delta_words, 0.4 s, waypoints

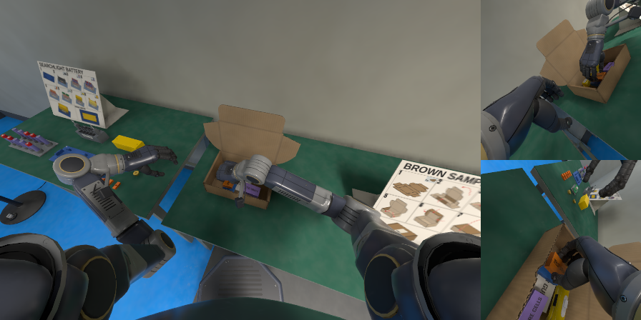R -44 583 336, 9 95 29, -95 0 30, 33, tips 16 25 124, 20 74 126, 4 71 125, -13 67 122, -27 69 109. L -264 481 332, 34 91 25, -72 43 -55, 50, tips 15 -14 125, 21 -79 125, 4 -79 125, -12 -80 122, -27 -82 109. Base. Head 0 53. Camera 646, 0 80 61, 100 0 0

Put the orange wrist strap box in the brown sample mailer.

R left 1 down 14 tipaway 0 open 2t500498500i500502500m500502500r500502500l500502500 L right 0 open 1t500500499i500500500m500500500l500499500 E499500
